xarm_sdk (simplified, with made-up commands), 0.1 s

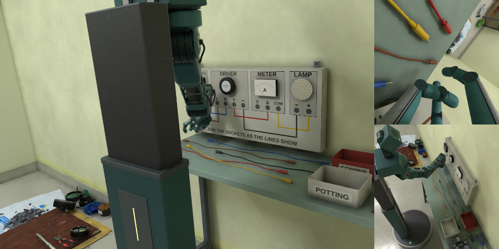R 525 373 900, 2 72 -69, 2 69 72, 32, tips 0 29 107, 19 11 153, -19 11 153. Base. Camera -645 -620 1357, 73 63 -26, 63 -77 -9
arm.set_servo_cartesian([524.8, 373.1, 900.0, 133.9, 0.1, 178.6])
arm.set_gripper_position(184)
arm.move_thumb(0.0, 29.4, 106.8)
arm.move_index(18.8, 10.9, 152.5)
arm.move_middle(-18.8, 10.9, 152.5)
base.move(0.0, 0.0, 0.0)

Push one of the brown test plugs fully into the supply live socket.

arm.set_servo_cartesian([524.9, 373.2, 896.9, 133.9, 0.1, 178.6])
arm.set_gripper_position(181)
arm.move_thumb(0.0, 29.3, 106.8)
arm.move_index(19.5, 11.1, 153.1)
arm.move_middle(-19.5, 11.1, 153.1)
base.move(-0.1, 0.0, 0.0)
